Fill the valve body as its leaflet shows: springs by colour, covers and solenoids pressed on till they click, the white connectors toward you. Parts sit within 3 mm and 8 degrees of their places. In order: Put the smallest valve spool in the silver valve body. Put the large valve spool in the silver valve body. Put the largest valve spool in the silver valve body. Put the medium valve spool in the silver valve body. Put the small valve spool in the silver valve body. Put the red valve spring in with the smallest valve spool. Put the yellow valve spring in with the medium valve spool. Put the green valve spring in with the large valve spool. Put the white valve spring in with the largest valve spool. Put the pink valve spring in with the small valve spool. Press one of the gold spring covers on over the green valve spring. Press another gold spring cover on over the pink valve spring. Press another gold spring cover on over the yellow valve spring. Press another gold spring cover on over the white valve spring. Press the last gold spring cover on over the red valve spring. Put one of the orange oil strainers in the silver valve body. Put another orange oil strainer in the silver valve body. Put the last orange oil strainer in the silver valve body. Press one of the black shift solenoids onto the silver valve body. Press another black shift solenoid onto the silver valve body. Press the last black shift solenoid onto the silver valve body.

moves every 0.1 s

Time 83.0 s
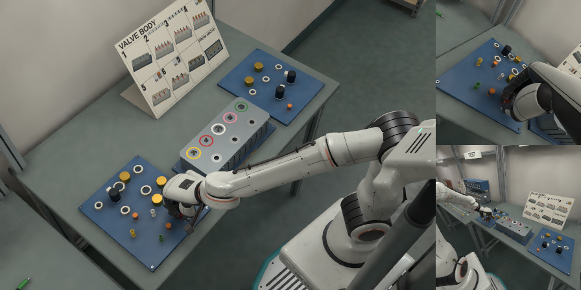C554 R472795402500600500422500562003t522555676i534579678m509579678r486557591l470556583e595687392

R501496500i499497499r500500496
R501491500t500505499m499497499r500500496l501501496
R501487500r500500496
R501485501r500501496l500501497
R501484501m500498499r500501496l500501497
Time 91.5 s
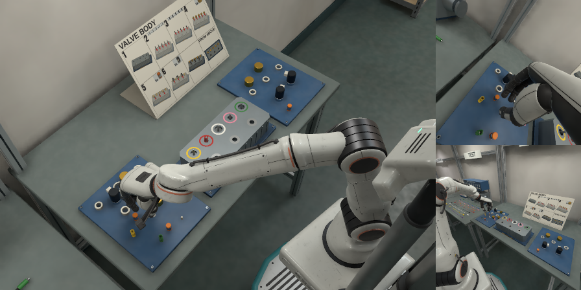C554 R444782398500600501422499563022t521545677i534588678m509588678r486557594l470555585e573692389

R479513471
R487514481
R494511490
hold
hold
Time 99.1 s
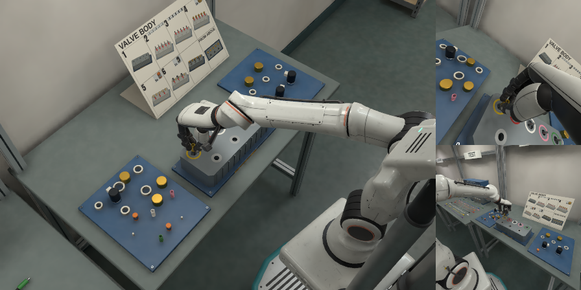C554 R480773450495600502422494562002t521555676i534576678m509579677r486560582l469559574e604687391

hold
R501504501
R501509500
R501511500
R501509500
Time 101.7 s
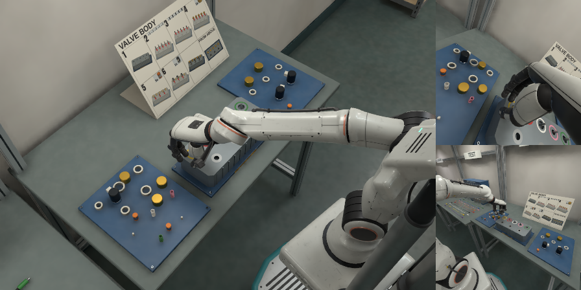C554 R475775436495600502422495563022t521544677i534588678m509588677r486557593l469556583e604687391

R483507451499500499500l501499501
R484508451499500498500l500499501
R484508451l500499501
R483508452498499499500
R483508451498499499500
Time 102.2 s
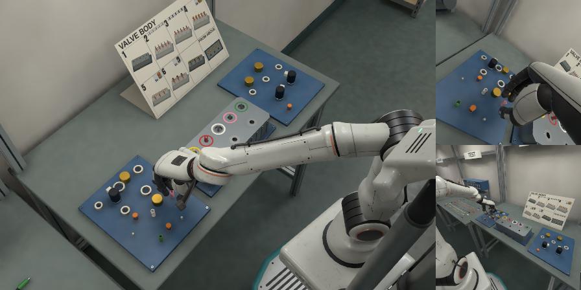C554 R466779409498600502422497563023t521544677i534588678m509588677r486557593l469555584e597687392

R484509452
R485510454499500499500
R486511458
R489513466498499499500
R493515477
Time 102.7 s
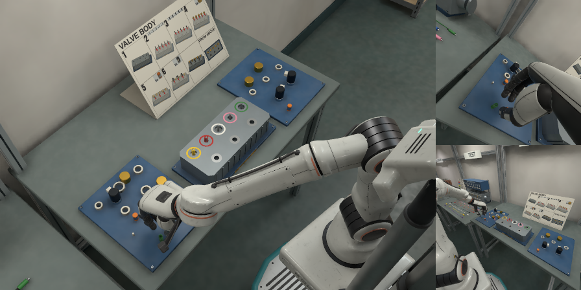C554 R459785388500600501422499563023t521544677i534588678m509588677r486557593l469555584e585688389

R497511489
R499504496
hold
hold
hold
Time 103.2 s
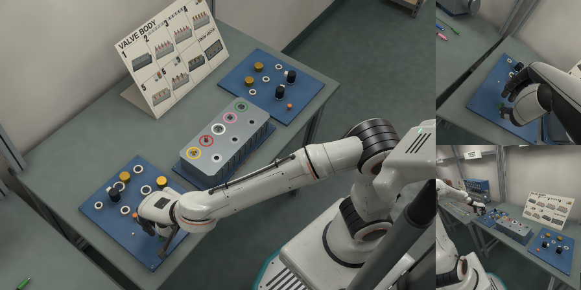C554 R457788384500600500422500562023t521544677i534588678m509588677r486557593l469555584e582689388

R501505502
R501510502
R502513501
R501511501
R501509501
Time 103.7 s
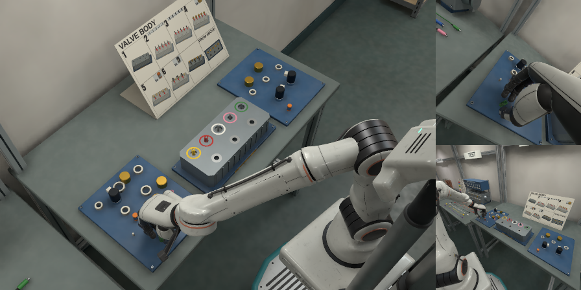C554 R457793385500600500422500562023t521544677i534588678m509588677r486557593l469555584e581689388

R501506501
R501503500
hold
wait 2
Rt500505500i500496500m500496500
hold
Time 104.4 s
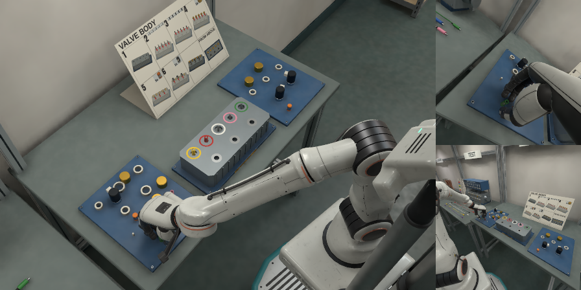C554 R458795385500600500422500562021t521546677i534587678m509587677r486557593l469555584e580690388

Rt500505500i499496500m500496500
Rt500504500i499496500m500496500
Rt500504500i500496500m500496500
Rt500504500i500496500m500496500
Rt500504500i500496500m500496500
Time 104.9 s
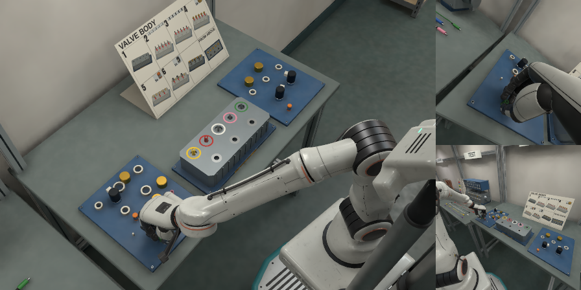C554 R458795385500600500422500562006t522553677i534580678m509580678r486557593l469555584e580690388

Rt500505500i500496500m500496500
R501496501t500501500i500499500m500501500
R501492501t500505498i499499499m500499499r500501499l501501499
R501487500t500507497i499498498r500500496l501501496
R501484500t500506498i499497499m500497499r500500496
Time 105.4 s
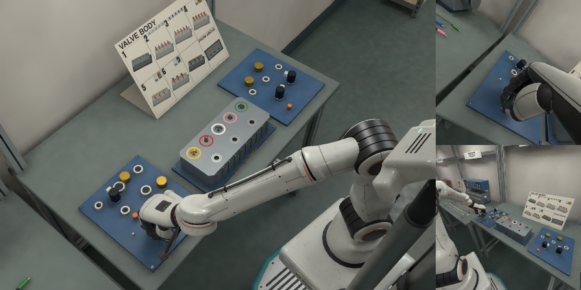C554 R458792385500600500422500562003t522555676i534579678m509579678r486557592l470556583e581689388

R501483500i499496499m500496498r500500496l501501496
R501484500m500496499r500500496l501501497
R501488500r500500496l500501497
Rr500501496l500501497
hold
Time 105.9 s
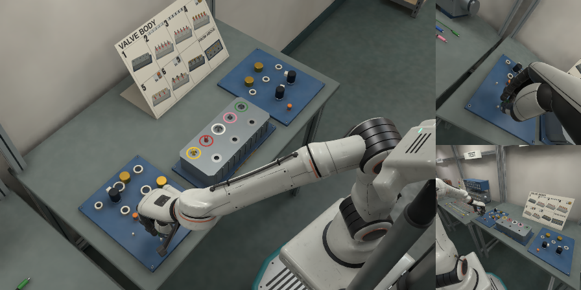C554 R458785385499600500422500562002t521555676i533579678m509578678r486557585l470558577e583689388

Rt501506498i500497499r499501497l500501497
R501499501
Rr499502498
R501497502
R504489507
